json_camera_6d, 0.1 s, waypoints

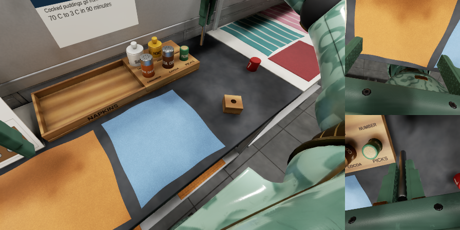R 103 -301 498, -3 57 82, 82 -45 34, 11. L -255 74 198, 0 58 81, 82 -46 33, 110. Base. Head -34 54. Camera 385, 0 -58 -81
{"right": {"position": [0.103, -0.301, 0.498], "rotation": [-0.569, -0.685, 0.456, 0.822, -0.454, 0.344], "gripper": 0.011}, "left": {"position": [-0.255, 0.074, 0.198], "rotation": [-0.566, -0.671, 0.479, 0.824, -0.460, 0.330], "gripper": 0.110}, "base": [0.000, 0.000, 0.000], "head": [-0.601, 0.949]}

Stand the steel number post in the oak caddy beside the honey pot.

{"right": {"position": [0.033, -0.327, 0.529], "rotation": [-0.568, -0.692, 0.447, 0.823, -0.458, 0.337], "gripper": 0.000}, "left": {"position": [-0.255, 0.074, 0.198], "rotation": [-0.566, -0.671, 0.479, 0.824, -0.460, 0.330], "gripper": 0.110}, "base": [0.000, 0.000, 0.000], "head": [-0.596, 0.941]}
